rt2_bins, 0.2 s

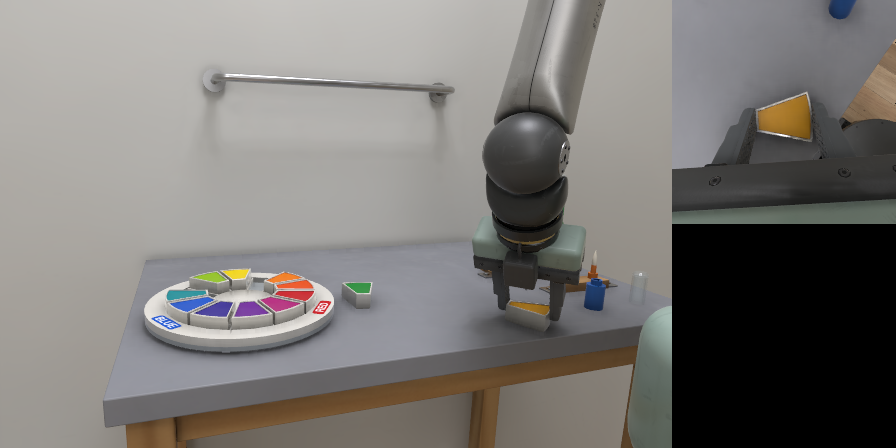R 382 52 807, 34 -41 -85, -77 -64 0, 50. Camera -70 452 1009, 94 -30 -19, -30 -95 2

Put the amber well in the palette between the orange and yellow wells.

0 128 128 128 127 128 128 163
